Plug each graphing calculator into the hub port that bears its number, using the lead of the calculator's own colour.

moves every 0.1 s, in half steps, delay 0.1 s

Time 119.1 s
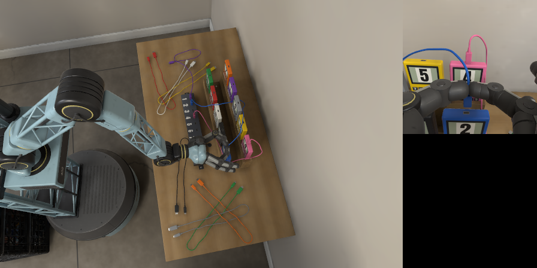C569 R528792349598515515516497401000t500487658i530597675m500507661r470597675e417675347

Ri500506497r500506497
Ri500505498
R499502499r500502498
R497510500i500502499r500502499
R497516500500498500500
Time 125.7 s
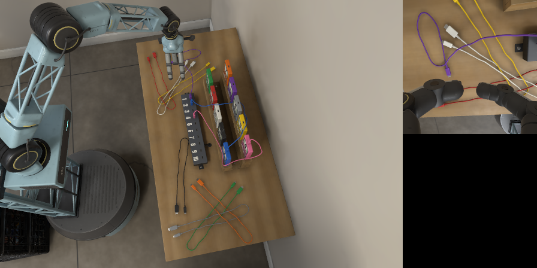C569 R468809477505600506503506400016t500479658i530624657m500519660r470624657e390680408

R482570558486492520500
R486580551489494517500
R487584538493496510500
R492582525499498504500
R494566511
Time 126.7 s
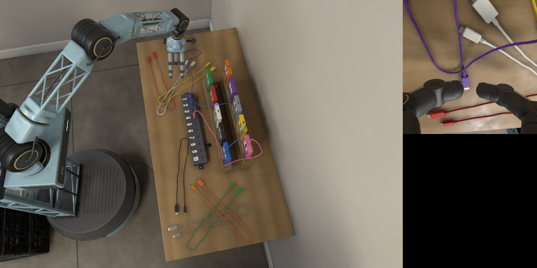C569 R462840494487599493511494401016t500479658i530624657m500519660r470624657e401716426

hold
hold
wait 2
R492512503500488500500t500498500m500502500
R483524503500478500500
R477528503500474500500t500498500
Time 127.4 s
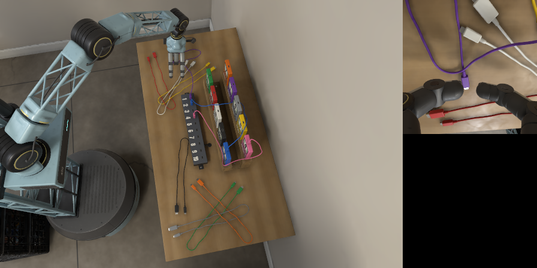C569 R462840494488599492514494401017t500479658i530624657m500519660r470624657e401716426

R482524501500478500500
R489524500500488500500
R496528499
R499524499
R501518499
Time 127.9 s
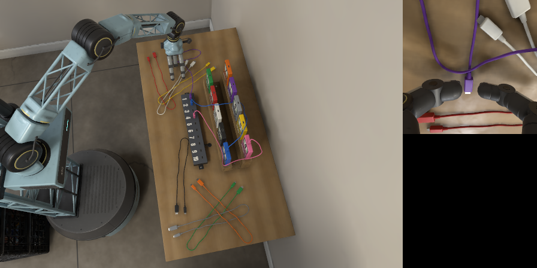C569 R458848494489599490529494404020t500477657i530624657m500521660r470624657e400719428

R504510501
R507506501
R513504501t500499501
R516502501
R514504503
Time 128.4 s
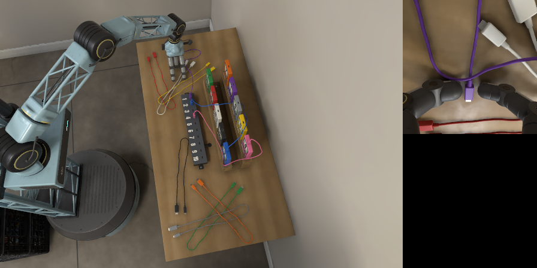C569 R459850495489599491529494404020t500478657i530624657m500521660r470624657e401722428

R511504503t500498502
R507504501
hold
hold
Rt500502501m500497500
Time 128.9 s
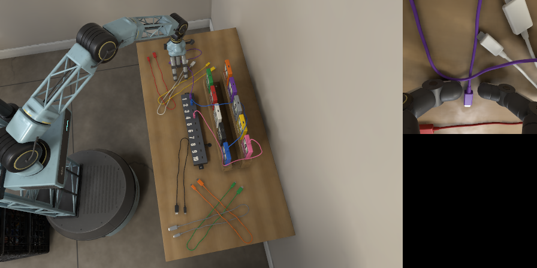C569 R462850496489599491529494404020t500478657i530624657m500521660r470624657e402724428

Rt500504501m500495500
R501498499497500500500
R501490499496500499500t500503501m500495500
R500482500492500497500t500503500m500495500
R499476504487498496500t500504500m500495500
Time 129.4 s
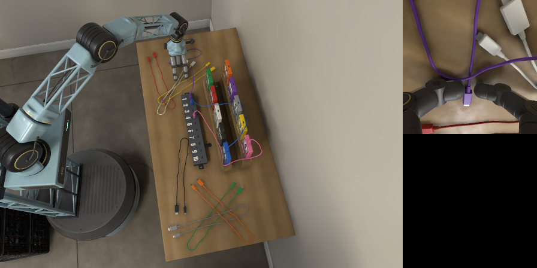C569 R462849495490599489529492405010t500481658i530624657m500515660r470624657e401724429

R492474511484498496500t500504500m500495500
R484476518484498496500t500504500m500495500
R479486524t500504500m500495500
R476496527496500499500t500504500m500497500
R479500524t500505500
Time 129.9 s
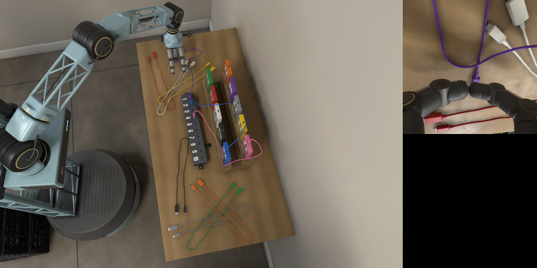C569 R458844500493597478530481406000t500487658i530624657m500508660r470624657e396728434

R480500520t500501499i500500501m500498499
R489500511t500501498i500498502m500496498r500496504
Rt500501498i500494505r500493505
Ri500493506m500496498r500493505
Ri500493506r500494505
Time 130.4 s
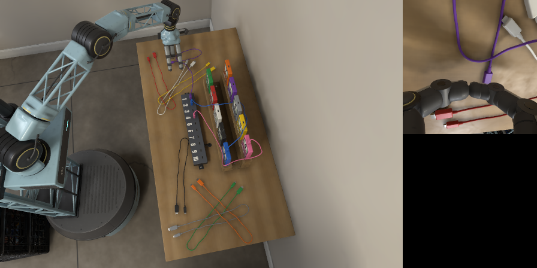C569 R455844503493597478530481406000t500487658i530621660m500507660r470619662e394730437

R500500497i500494504r500495504
R507502490504502499500t500499499i500499501m500500499r500498501
R514502480508504497500t500494500i500506495m500507500r500505496
R517502472511504494500t500491500i500509493m500512500r500511491e510450476
R517504469511504494500i500507494e513450473
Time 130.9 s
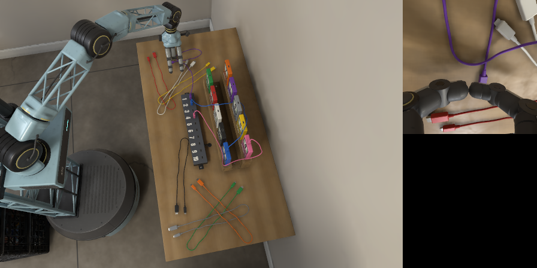C569 R457845501494598482528484405003t500484658i530619662m500511660r470618663e394726435

R517506472510504496500m500507500
R516506476510504496500
R507510487
R503516494
R503522500
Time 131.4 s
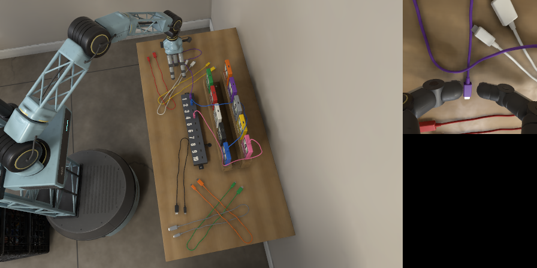C569 R461848495497599489524490404018t500478658i530624657m500520660r470624657e397718430

R504518501
R507510501
R510508501
hold
hold
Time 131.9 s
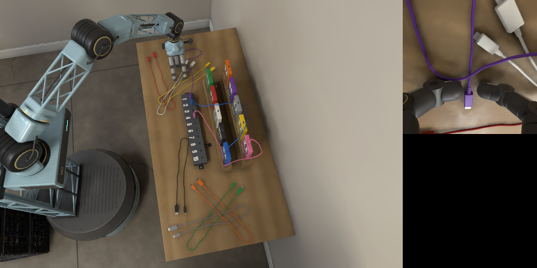C569 R462850496497599489524490404017t500479657i530624657m500520660r470624657e398721430

Rt500499502
hold
R501504499500500500500t500501502m500498500
R500504497503498503500t500504501m500495500
R499504496504498504500
Rt500504501m500495500
Rt500503501m500495500
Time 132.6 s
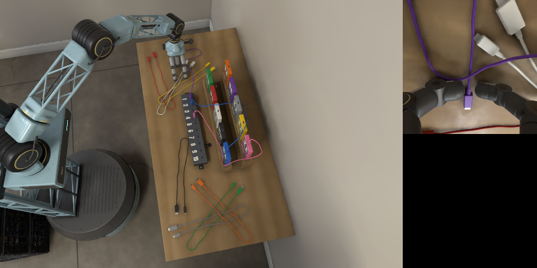C569 R462850495496600492526493404011t500482657i530624657m500516660r470624657e399720429

R497504500499500501500t500503501m500495500
Rt500503500m500495500
Rt500503500m500495500
Rt500503500m500495500
Rt500499501m500499500
